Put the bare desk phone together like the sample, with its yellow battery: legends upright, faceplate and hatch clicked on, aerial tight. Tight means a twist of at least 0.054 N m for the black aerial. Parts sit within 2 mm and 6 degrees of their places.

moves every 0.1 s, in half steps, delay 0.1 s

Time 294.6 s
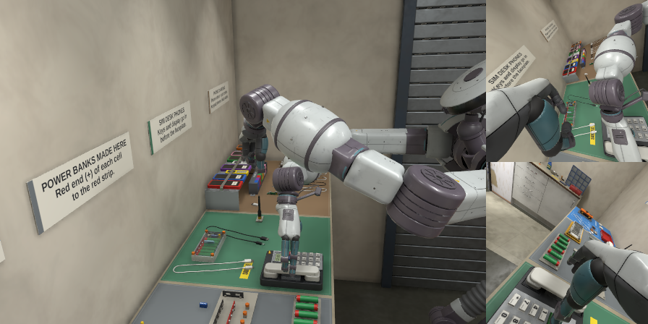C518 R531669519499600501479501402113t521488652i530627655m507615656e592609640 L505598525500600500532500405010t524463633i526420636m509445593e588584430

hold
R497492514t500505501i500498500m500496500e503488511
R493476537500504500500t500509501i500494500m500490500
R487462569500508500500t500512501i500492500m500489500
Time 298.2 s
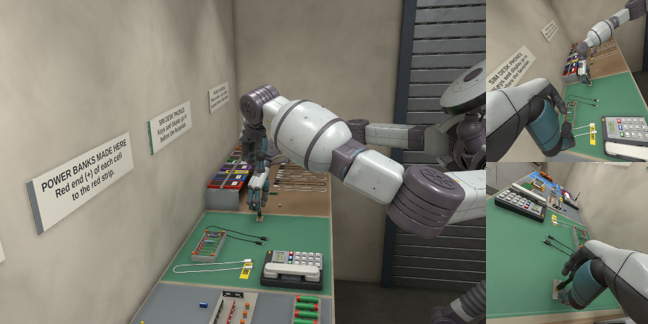C518 R511677636500600500442500418033t522532653i533585655m509584655e630615694 L505598525500600500532500405010t524463633i526420636m509445593e588584430

R500520500
R500508500
hold
hold
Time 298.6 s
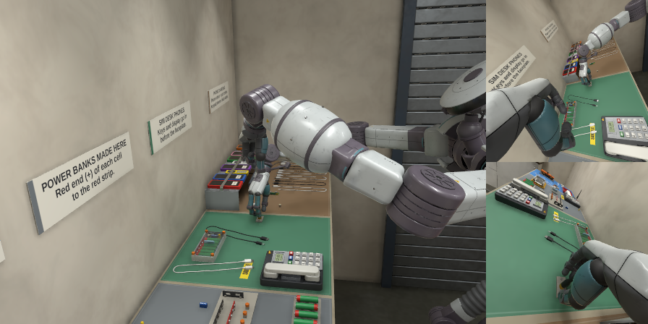C518 R512681636500600500442500418033t522532653i533585655m509584655e629618693 L505598525500600500532500405010t524463633i526420636m509445593e588584430

Rt500502500i500497500m500498500
Rt500505500i500494500m500494500
hold
Rt500504500i500494500m500494500
Rt500504500i500494500m500494500
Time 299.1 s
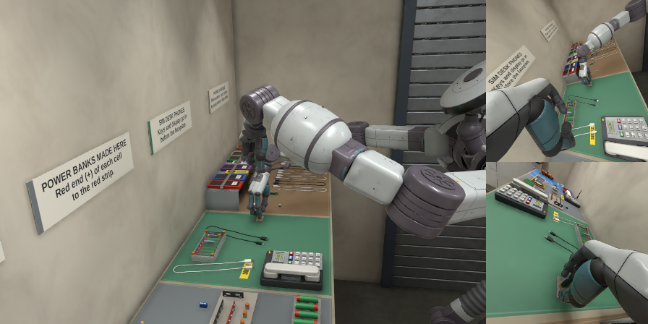C518 R511681636500600500442500418022t522536653i533579655m509578655e629618693 L505598525500600500532500405010t524463633i526420636m509445593e588584430

Rt499504500i500494500m500494500
Rt499504500i500494500m500494500
Rt500504500i500494499m500494499
Rt500505500i500493499m500499499
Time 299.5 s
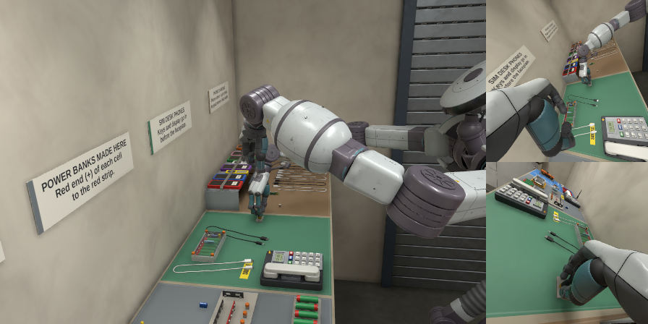C518 R511681636500600500442500418012t521540653i533572655m509572655e629618693 L505598525500600500532500405010t524463633i526420636m509445593e588584430

Rt500505500i500494500
Rt500501500i500499500m500499500
Rt500503499m500496499
Rt501506498i499498498m500494498
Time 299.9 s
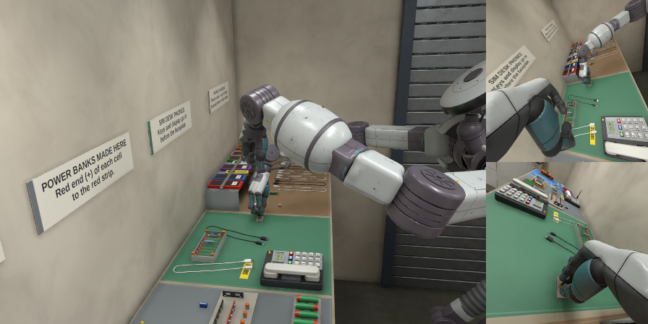C518 R512681636500600500442500418008t521542654i534568655m509572655e629618693 L506598525500600500532500405010t524463633i526420636m509445593e588584430

hold
Rt501507498i499496499m500495498
hold
hold
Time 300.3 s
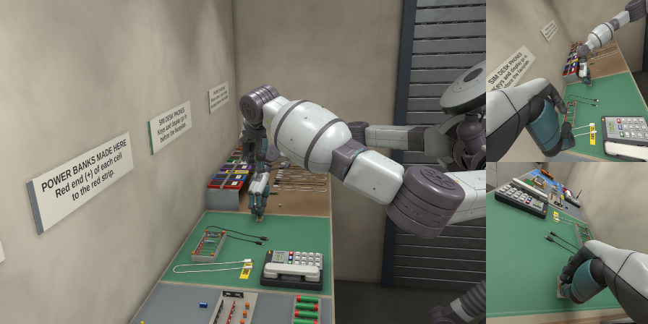C518 R511681636500600500442500418006t522543653i533568655m509571655e629618693 L505598525500600500532500405010t524463633i526420636m509445593e588584430

R500488500m499494498
R500476500
R502456492
R501444478t500508498e496470499
